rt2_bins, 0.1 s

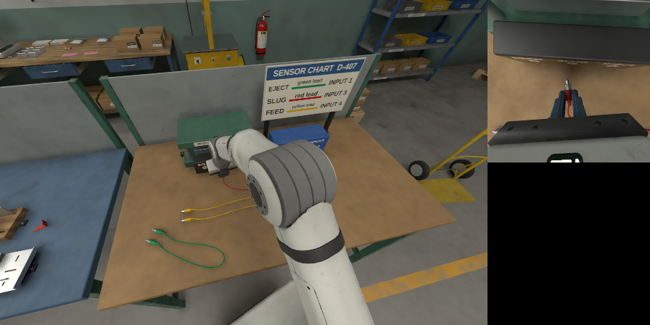R 109 673 51, 3 25 -97, 99 -15 -1, 12. Base. Head 61 49. Camera -38 218 679, 32 57 -76, 87 -49 0

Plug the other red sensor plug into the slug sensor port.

0 128 131 126 127 127 119 254 128 128 128 128 128
